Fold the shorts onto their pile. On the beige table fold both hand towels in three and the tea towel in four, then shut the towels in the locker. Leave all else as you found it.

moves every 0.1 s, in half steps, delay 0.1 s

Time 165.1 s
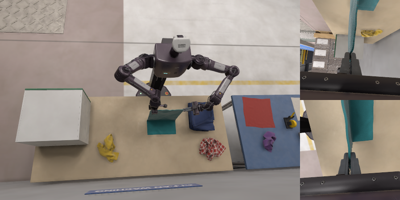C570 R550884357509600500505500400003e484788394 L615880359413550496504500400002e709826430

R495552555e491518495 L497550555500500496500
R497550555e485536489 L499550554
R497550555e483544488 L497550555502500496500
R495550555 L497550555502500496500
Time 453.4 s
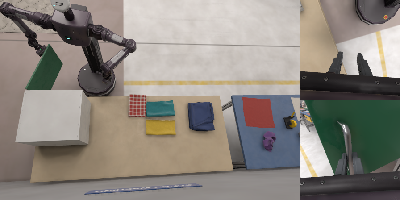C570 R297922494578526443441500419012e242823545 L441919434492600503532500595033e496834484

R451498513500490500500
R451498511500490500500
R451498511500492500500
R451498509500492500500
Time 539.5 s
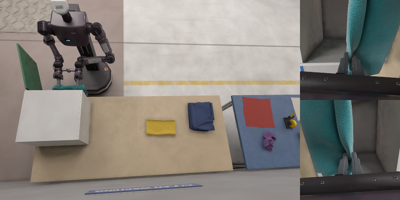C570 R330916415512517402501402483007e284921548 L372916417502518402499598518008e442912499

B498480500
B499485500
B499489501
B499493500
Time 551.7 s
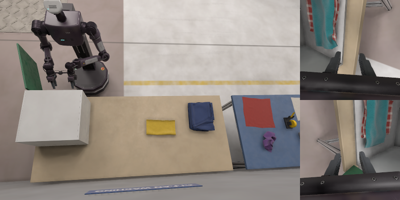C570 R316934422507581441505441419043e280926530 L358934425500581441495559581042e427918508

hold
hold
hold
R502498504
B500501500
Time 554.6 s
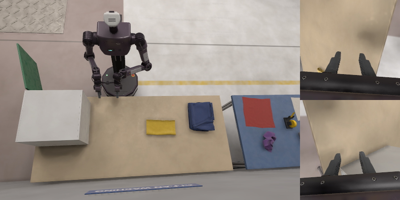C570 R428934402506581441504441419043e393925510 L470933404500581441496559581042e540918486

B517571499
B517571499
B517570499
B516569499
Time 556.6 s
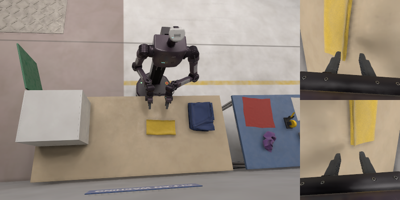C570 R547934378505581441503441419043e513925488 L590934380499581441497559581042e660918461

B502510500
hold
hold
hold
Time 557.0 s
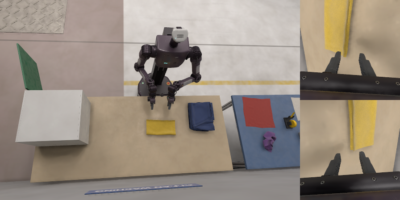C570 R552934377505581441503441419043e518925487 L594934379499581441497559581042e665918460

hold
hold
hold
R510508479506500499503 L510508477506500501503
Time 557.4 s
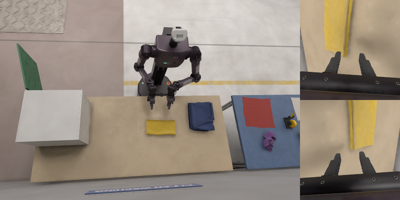C570 R551934378505581441503441419043e518925487 L593934379499581441497559581042e665918460

R518516456512500499500 L518516452512500501500
R521522448514500501500 L521524444516502500500
R518526452516500500500 L519528446514502501503
R514528456516500498500 L516530454514500503500
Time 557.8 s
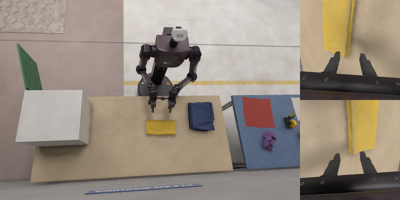C570 R554937370505585448503447415046e524926477 L597937371498585448497552585045e654921463

R514530460514500499500 L514530458514500503500
R511534463514500499500 L510534461514502501500
R507536465514500499500 L508536461514502501500
R505538467518500500503 L507540465518500500500
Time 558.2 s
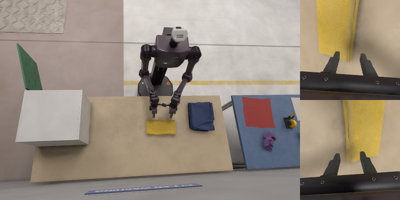C570 R557944360506591458503458409046e532924466 L600944360496591458498542591047e642921460

R505542469522500502500 L503542470522500500500
R501548472526500500500 L501546472524500502500
R500548478526500500500 L500546478524500502500
R501528490516500500500 L499528490516500500500
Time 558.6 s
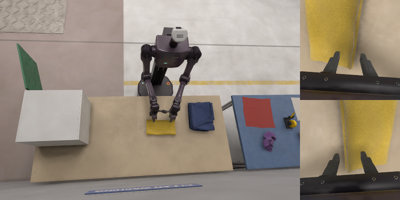C570 R558955353506596474503474403049e538920454 L601955353495596474498526597047e633916452

R500506498
hold
hold
hold
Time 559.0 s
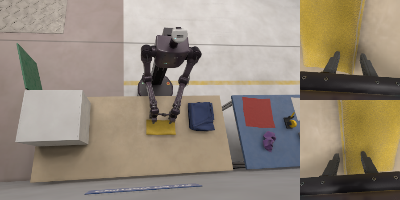C570 R558958351506598481503481402049e539917450 L600958351495598481498519598047e631914448

hold
hold
hold
hold
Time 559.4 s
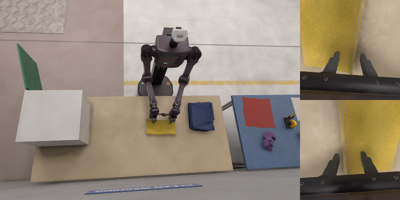C570 R558958351506598481503481402049e539917450 L601958351495598481497519598047e631914448

R500506504502500500500 L500508502502500500500
R498516504504500500500 L500518502506500499500
R500520504506500499500 L500520500506500499500
R500518502506500501500 L500518500506500499500
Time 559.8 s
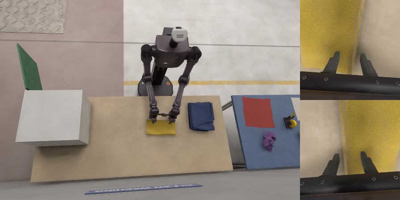C570 R558960351506598483503483402049e539917450 L601960351495598483498517599047e630913447

R500518504506500501500 L500516502506500501500
R501516506506500499500 L500516502504500502500
R500510504 L500510502502500500500
L500504504
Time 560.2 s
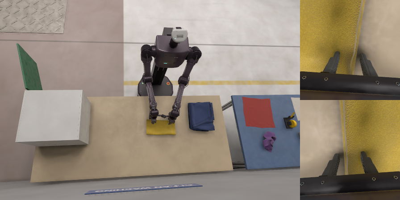C570 R558964351505599488503487401049e540916448 L600964351495599487498513599047e629911445

hold
hold
R500502500500500500493 L500504500500500500495
R500502498498500500487 L502504498498500500489
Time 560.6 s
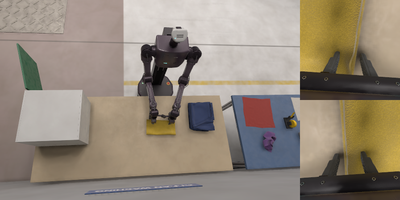C570 R558965351506599487503487401049e540916448 L600965351495599487498513599047e629911445

R500502496496500500500 L502502496498500500500
R499502494496500500482 L502502496498500500484
R499502494496500500500 L501502494496500500500
R500502498496500500490 L502504496494500499490
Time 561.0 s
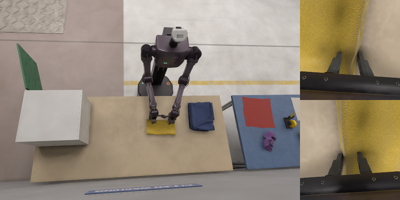C570 R558965350506599484503484401031e539916448 L600964349495599484498515599032e629911445

R500502498494502501500 L502504498492500499492
R500504496492502501495 L502504498492500501490
R500504496490500499500 L502504498492500501500
R500504496490500499494 L502504498490500499497
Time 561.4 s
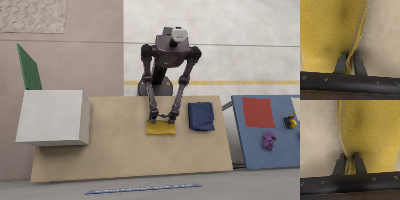C570 R558964349506598479502479402020e539917449 L600964348495597478498522598018e631912446

R498502496488500501500 L504504496488498499500
R498504496486500501495 L504504496488498499495
R498504496486500499500 L504504496486500499500
R500504496486500499494 L504504498486500499494
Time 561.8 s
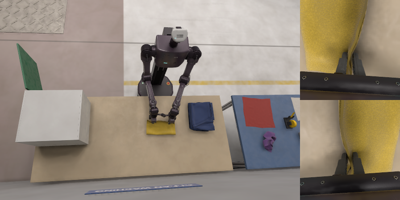C570 R558964347506595469502469405013e538919453 L600964347496595469497530595012e633914449

R500502498490500501494 L504504498490500499494
R500504500494500501495 L502502498494500501500
R498504500496500500500 L502502500496500500500
R498506502
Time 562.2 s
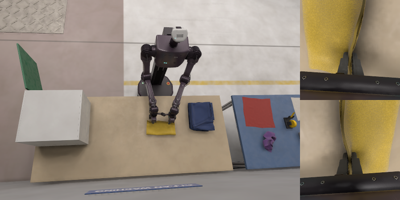C570 R558964347506593463502463407007e537920455 L600964346495593463497537593008e635916451

hold
hold
R498492502494500501500 L504488500494500499500
R500478500488500501500 L504476500486500499500
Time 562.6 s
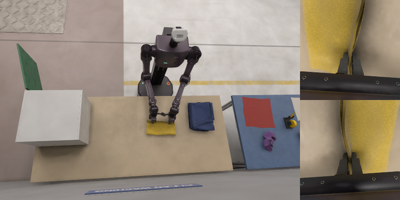C570 R558963346506592462502462408007e536920456 L600964346495592462498538592008e635916452

R500470500484500500500 L502468500482500500500
R500466500480500500500e496508520 L502466498482500500500
R500466496478500500500 L500466496478500500500
R501468492476500500500 L501468492476500500500e519506510
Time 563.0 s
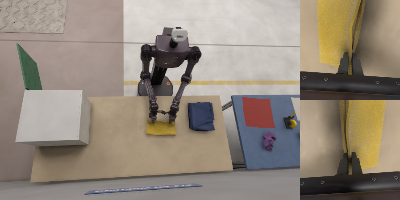C570 R558957346506587450502450413007e535922460 L601957345496587450498550587007e639919455

R501468488476500500500 L501470488476500500500e517504508
R499472488476500500500 L501472488478500500500e518502504
R499482492 L499482494486500499500e512500501
hold
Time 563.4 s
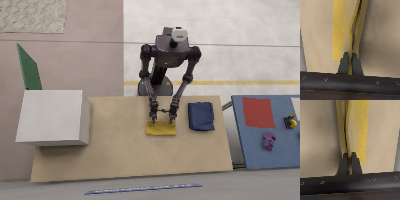C570 R558951343506577437502437423007e532924464 L601951343496577437498563577007e644920457

R500498500498500500500 L500498502
hold
R500498502
hold
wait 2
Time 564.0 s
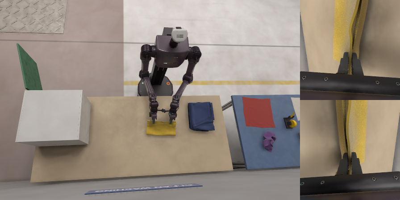C570 R558951343506577436502436423007e531924465 L601951343496577436498564577007e644920457

R500498500 L502500500
hold
L500498500
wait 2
R498478496486500499500 L498478498486500499500
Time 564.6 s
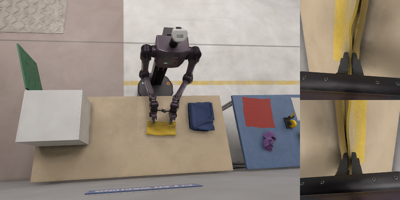C570 R558951343506577436502436423007e531924464 L601951342496577436498564577007e644920457

R495456492472500499500 L497456494472500499500
R496446496468500499500 L498446496468498499500
R498446500468500501500 L498446498468498501500
R498444502472500501500 L498446502472500499500
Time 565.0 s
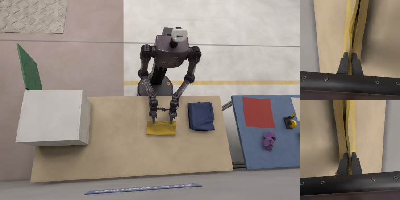C570 R557944341507566425501425434007e528925468 L600944341497566425498575566007e650920458

R497446508476502500500 L499446508476500498500
R498446516476502500500e486502521 L498444516478498500500
R494444525478502500500e487502527 L496444526478498498500
R493444533478502502500e483502530 L495446533478498498500
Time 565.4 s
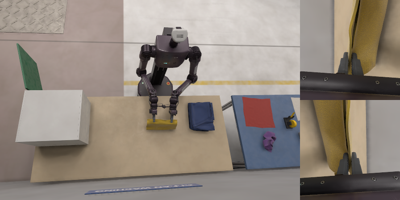C570 R557932343506550414501414450007e524925473 L599932342498550414498586550007e657918457

R493446535478502502500 L493448535480498498500
R491454535480502500500 L491454537480498498500e504500500
R493458537482502500500 L493458537482498500500e500500502
R494462541484502502500 L494462541484498500500
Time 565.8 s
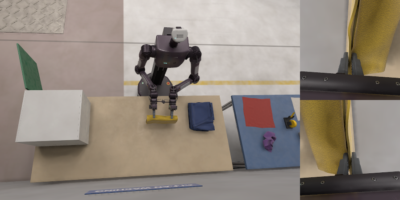C570 R555921350505537407501407463007e519926481 L598921350499536407499593536007e660917457

R494464543484502502500 L494464545486496499500
R495468549484502502500 L495470551486496499500
R493470553486502499500 L495470553486498499500
R495474555486502499500 L495474557486498497500
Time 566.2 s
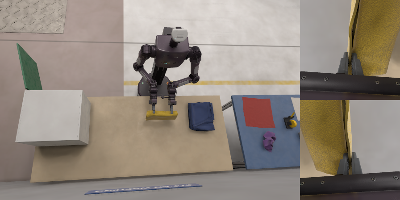C570 R554913359504526403501403474006e515925489 L596914359501526403499597526007e660918458

R495478553486504501500 L495478555486498499500e481520536
R497486534490502501500 L497486534e481518534
L501494512496498500500
hold
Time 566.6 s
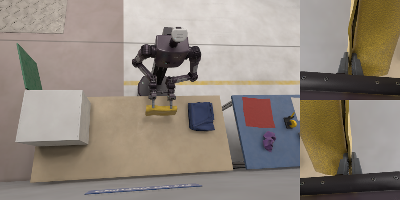C570 R552909369502518402500402482006e512923498 L595909370502518402499598518007e658921465

hold
hold
hold
R501496506
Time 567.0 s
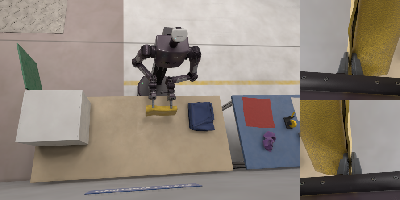C570 R552909369503517402500402483006e512923498 L595910369502517402499598517007e658921465

R501498506 L500496504
hold
hold
hold
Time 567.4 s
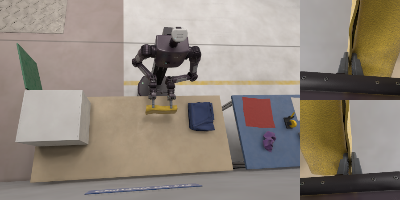C570 R552909370503517402500402483006e512923499 L595909370502517402499599517007e658921465

hold
hold
hold
hold
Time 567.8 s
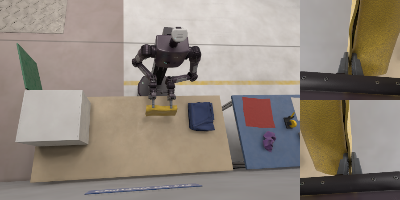C570 R552909370503517402500402483006e512923499 L595909369502517402499599517007e658921465

hold
B499498500
B497493500
B494486500
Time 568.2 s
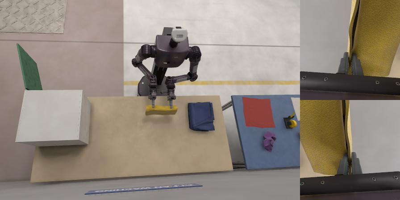C570 R552909370502517402500402483006e511923499 L595909369502517402499598517007e657921465

B491479500
B487472500
L494498505 B484465499
B482460499
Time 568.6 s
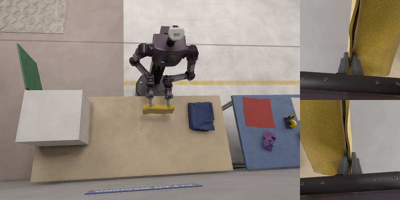C570 R544909373502517402501402483006e503923503 L587909373502517402499598517007e649921469

B479454500
B477449500
R498498502 B475445500
B474442499
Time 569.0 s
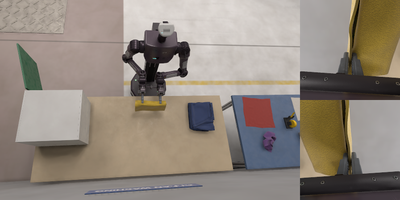C570 R524909381502517402501402483006e483923511 L566909381502517402499598517007e629921477

B473439500
B472437500
B471436500
B471436499
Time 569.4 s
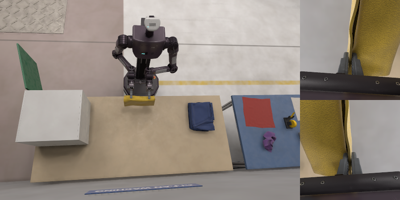C570 R496909393502517402500402483006e456923522 L539909393502517402499599517007e602921488

B471436499
B472438499
B473440500
B475443500
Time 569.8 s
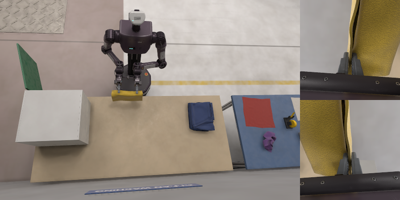C570 R467909405502517402500402483006e428923534 L510909405502517402499599517007e573921500

L504498502500500500500 B476447500
B478452500
L504498502 B480457500
B483462499
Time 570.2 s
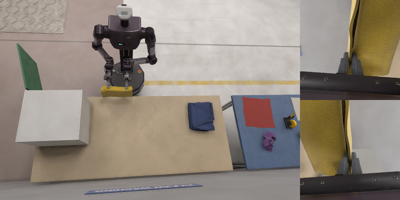C570 R443909415502517402500402483006e404923544 L486909414502517402500598517007e549921509

B486468499
B489475500
B492482500
B495489500
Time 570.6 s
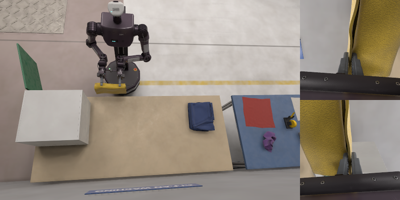C570 R428909421502517402500402483006e389923550 L471909421502517402500598517007e535921515

B498495500
B500495500
B500489500
B500480500
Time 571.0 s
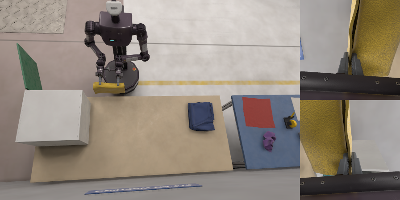C570 R426909422502517402500402483006e386923551 L468909422502517402499598517007e531921517

B500472499
B500465499
B500458499
B500453500
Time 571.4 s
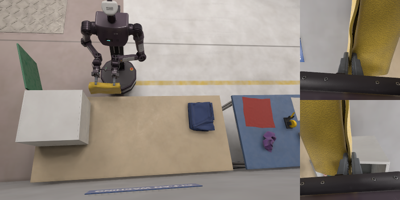C570 R414909422502517402500402483006e374923551 L456909421502517402499598517007e519921516

B500448499
B500444499
B500440499
B500438499
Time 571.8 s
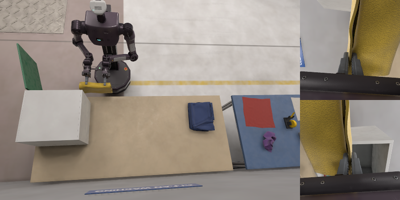C570 R391909421501517402500402483006e351923551 L434909421501517402499598517007e497921515

B500436499
B500436499
B500437499
B500438499
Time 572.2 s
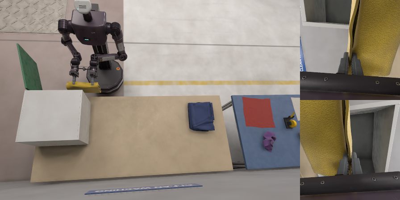C570 R363909421501517402500402483006e324923550 L405909420501517402500598517007e469921515

B500441499
B500444499
B500449499
B499455499
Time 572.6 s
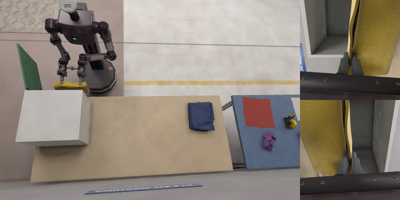C570 R336909420501517402500402483006e297923550 L378909420501517402500598517007e443921514

B499461499
B500467499
B501474499
B500482500
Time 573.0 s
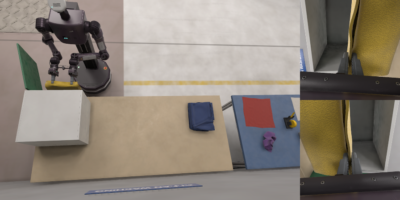C570 R317909421501517402500402483006e280923550 L360909420501517402500598517007e425921514

B500489500
hold
hold
hold
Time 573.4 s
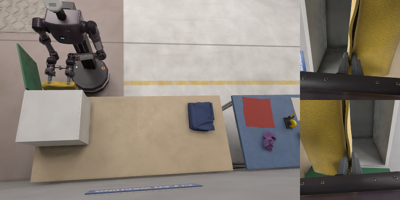C570 R312909420501517402500402483006e274923550 L354909419501517402500598517007e419921513

hold
hold
hold
hold
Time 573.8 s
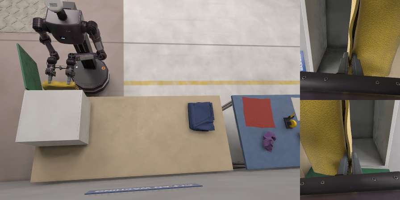C570 R312909420501517402500402483006e274923550 L355909419500517402500598517007e419921513

hold
hold
hold
hold
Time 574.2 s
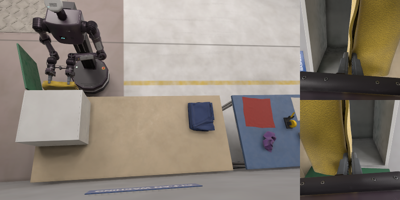C570 R312909420501517402500402483006e274923550 L355909419500517402500598517007e419921513

hold
R508492479496498500500 L508492483496498500500e494502503
R514486455494496501500 L515486462494496501500e488504503
R517484442494496499500 L518486452494496501500e491498493
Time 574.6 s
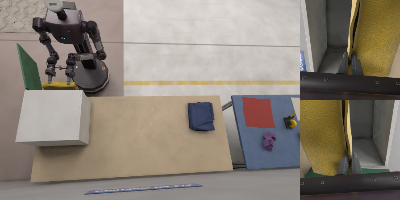C570 R313909418501516401500401484006e275923548 L355908418501516401500599516007e419922514

R515486444492496499500 L516486452492496499500
R513488447492496501500 L514488453492496499500
R511492449494496501500 L514490453494496501500
R509494447496496500500 L512494453496498500500
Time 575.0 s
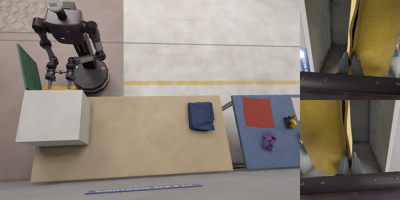C570 R316906405504512401500401488006e277925537 L359906407505512401500599512007e417921511

R509496447 L509496451
R509496445498500500500 L509498449
R507498445 L509498447498500500500
R505498445 L507498447
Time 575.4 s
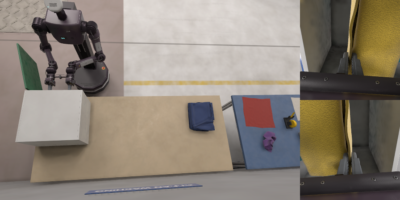C570 R318906393506510401501401490006e280925526 L361906395506510401499599510007e417919506

R505496445498500500500 L505496447
R503496445 L503496445
R501496444 L501498444
R501498444 L501498442498500500500
